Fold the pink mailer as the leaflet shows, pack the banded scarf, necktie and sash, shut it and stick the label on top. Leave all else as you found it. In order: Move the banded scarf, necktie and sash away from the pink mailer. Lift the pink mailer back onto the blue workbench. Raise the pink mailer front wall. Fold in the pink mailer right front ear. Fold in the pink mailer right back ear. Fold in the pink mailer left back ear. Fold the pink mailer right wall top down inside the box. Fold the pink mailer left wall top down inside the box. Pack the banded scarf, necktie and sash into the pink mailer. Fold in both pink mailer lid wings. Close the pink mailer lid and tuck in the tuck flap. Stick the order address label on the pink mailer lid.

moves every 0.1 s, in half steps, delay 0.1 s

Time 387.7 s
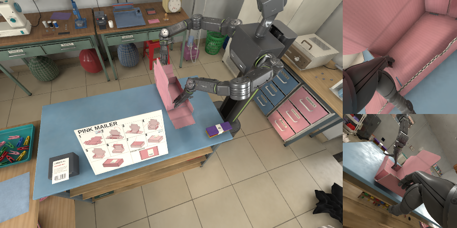C558 R505711507497594465510465407054t512506604i518573606m503573605r490573602l476575592e567666576 L538730426530595508592469525080t515532588i517389589m503389591r490389588l474395569e594644382

R500550469482492500500
R507532463482490498500e489528470
R509514457484486498500e489516470 Lt500497502r504502500
R510498451488484499500
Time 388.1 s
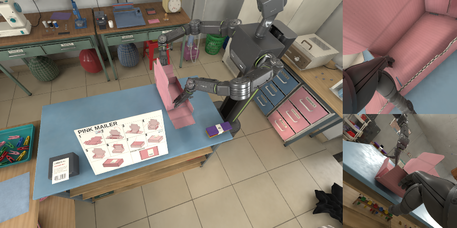C558 R505718502500589455515455412054t512506604i518573606m503573605r490573602l476575592e564673569 L538730426530595508592469525080t515531589i517389589m504389591r490389588l474395569e594644382

R511492449492484498500
R509490449496484499500
R509488449498484500500 Lt499497502
R507490448500488500500m500501500 Lr504500501
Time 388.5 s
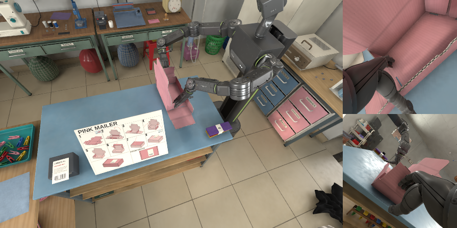C558 R507716492506587450524451416054t512506604i518573606m503573605r490573602l476575592e561675562 L538730426531595508592468525080t515532588i517389589m504389591r490390588l474395569e594644382

R507494448500492500500
R505496446500494500500
R504498450
R503498464500496500500
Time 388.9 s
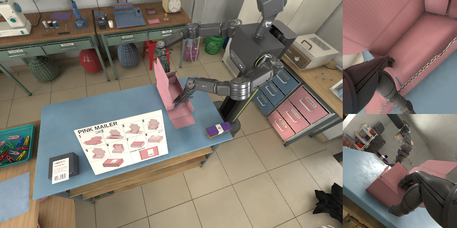C558 R508715485508587451528451418054t512506604i518572606m503573605r490573602l476575592e559675558 L538730426531595508592468525080t514532588i517389589m504389591r490389588l474395569e594644382

R501500480 Lm498501500r504501500
hold
hold
Ri500501499
hold
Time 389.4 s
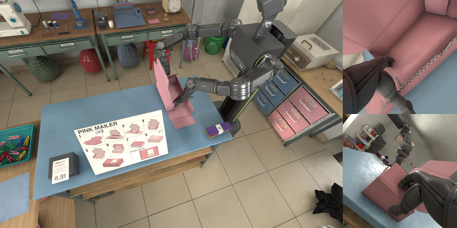C558 R508715482509587451529450418054t512506604i518572606m503573605r490573602l476575592e558675555 L538730426531595508592468525080t514532588i517389589m503390591r490389588l474395569e594644382

Lm498500501
Ri500502500
R497504497 Lt501496503
Lt501496502
hold
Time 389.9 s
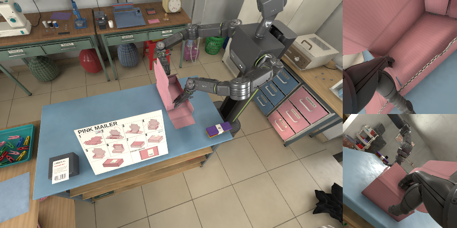C558 R508715482508587451529450418054t512506604i518573605m503573605r490573602l476575592e558675555 L538730426531595508592468525080t514532588i517389589m503389591r490389588l474395569e594644382

R499502496
Ri499501501 Lt501496503
hold
R499504489500500498500i500500501 Lm498501500
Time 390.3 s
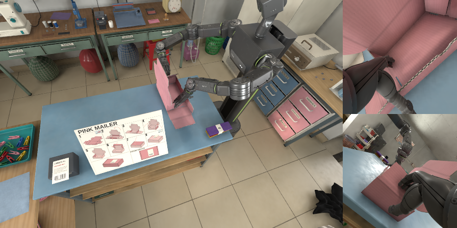C558 R508715482508586451529450418055t512506604i518574605m503573605r490573602l476575592e558676555 L538730426531595508592468525080t515532588i517389589m503389591r490389588l474395569e594644382

R500508475503498497500
R501512463504498493500
R501512455504498493500 Lr504500500
R501514455504496493500i499500499e486498455
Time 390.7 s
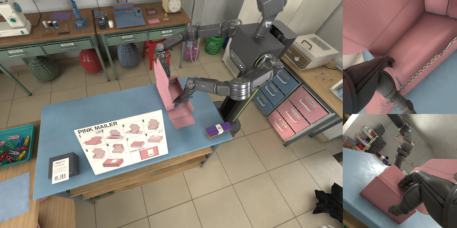C558 R508716477512587452528450418054t512506604i518573606m503573605r490573602l476575592e557676550 L538730426531595508592468525080t516532588i517389589m503389591r490389588l474395569e594644382

R501514455505496495500
R502516457513494499500
R506520460523494506500 Lt500496504
R507518471527494509500i501500500
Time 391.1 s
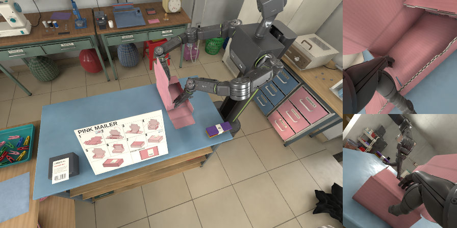C558 R509718471515588456530453417054t512506604i517573605m503573605r490573602l476575592e555676545 L538730426531595508592468525080t516532588i517389589m503389591r490389588l474395569e594644382

Rm500499501 Lt500495503
Lt499496503
hold
hold
